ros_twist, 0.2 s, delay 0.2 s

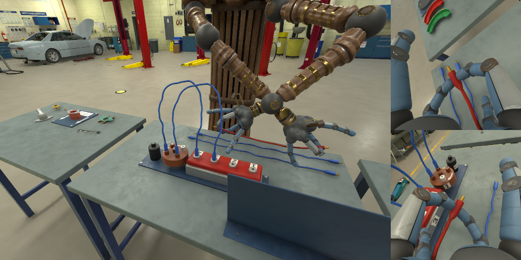R 582 83 148, 42 -78 -47, -61 14 -78, 10, tips 0 -15 161, 121 0 175, 1 14 160, -124 0 174. L 584 518 145, -8 77 -63, 99 11 1, 10, tips 0 14 161, 116 0 177, 1 -15 161, -116 0 177. Base. Camera 1316 283 592, -79 -34 -51, -39 92 -2

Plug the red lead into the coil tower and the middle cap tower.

right_twist: {linear: {x: 0.014, y: -0.139, z: 0.028}, angular: {x: 0.65, y: -0.18, z: 0.02}}
right_gripper: {position: 0.000}
right_thumb: {thumb_x: 0.000, thumb_y: 0.006, thumb_z: -0.005}
right_index: {index_x: -0.020, index_y: 0.000, index_z: 0.005}
right_middle: {middle_x: -0.001, middle_y: -0.003, middle_z: -0.006}
right_ring: {ring_x: 0.000, ring_y: 0.000, ring_z: 0.000}
left_twist: {linear: {x: 0.012, y: -0.175, z: 0.019}, angular: {x: -0.63, y: -0.68, z: 0.14}}
left_gripper: {position: 0.000}
left_thumb: {thumb_x: 0.000, thumb_y: 0.000, thumb_z: 0.000}
left_index: {index_x: 0.000, index_y: 0.000, index_z: 0.000}
left_middle: {middle_x: 0.000, middle_y: 0.000, middle_z: 0.000}
left_ring: {ring_x: 0.000, ring_y: 0.000, ring_z: 0.000}
cmd_vel: {linear: {x: 0.000, y: 0.000}, angular: {z: 0.00}}
